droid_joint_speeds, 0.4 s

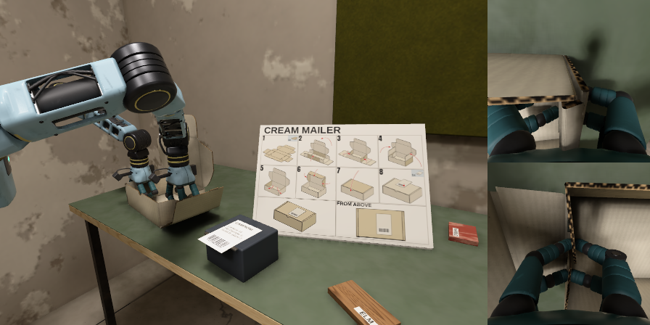R joints 110 27 -128 95 -72 61 147, 483 -127 34, 0 0 -100, -1 100 0, 0, tips 19 0 128, 19 13 128, -19 7 106, -19 -7 106. L joints 102 24 -123 95 96 -68 -23, 465 120 -1, 1 12 -99, 0 99 12, 5, tips 19 3 107, 19 -18 106, -19 -19 107, -19 2 106. Torso joints 613. Base. Camera 90 -826 374, 66 71 -26, 73 -69 -4

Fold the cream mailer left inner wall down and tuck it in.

[0.01, 0.01, 0.00, 0.02, -0.01, 0.00, 0.01, 1.00, 0.000, 0.000, 0.000, 0.000, 0.000, 0.000, 0.000, 0.000, 0.000, 0.000, 0.000, 0.000, 0.06, 0.09, 0.05, 0.08, 0.03, 0.00, -0.03, 1.00, 0.000, 0.000, 0.000, 0.000, 0.000, 0.000, 0.000, 0.000, 0.000, 0.000, 0.000, 0.000, 0.000, 0.000, 0.000, -0.002]
